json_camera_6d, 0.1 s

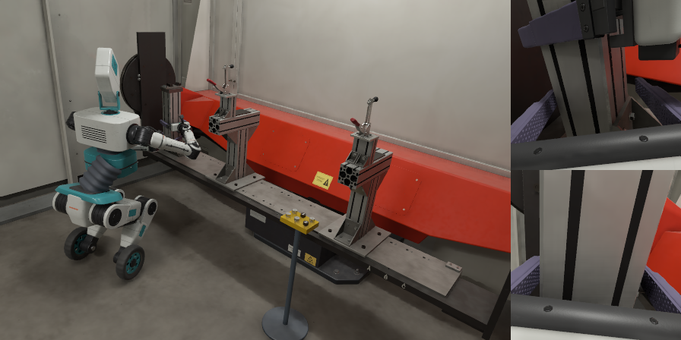R -600 -350 2703, -60 -36 72, 80 -19 57, 128. L -590 -240 2690, 26 -35 90, 96 17 -21, 128. Base. Camera 1043, 7 -91 -41
{"right": {"position": [-0.600, -0.350, 2.703], "rotation": [0.071, -0.912, -0.404, 0.800, -0.190, 0.570], "gripper": 0.128}, "left": {"position": [-0.590, -0.240, 2.690], "rotation": [0.081, -0.921, -0.380, 0.963, 0.171, -0.210], "gripper": 0.128}, "base": [0.000, 0.000, 0.000]}

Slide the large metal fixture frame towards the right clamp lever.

{"right": {"position": [-0.563, -0.355, 2.716], "rotation": [0.073, -0.908, -0.412, 0.848, -0.161, 0.505], "gripper": 0.128}, "left": {"position": [-0.566, -0.238, 2.679], "rotation": [0.078, -0.920, -0.385, 0.942, 0.195, -0.275], "gripper": 0.128}, "base": [0.000, 0.000, 0.000]}
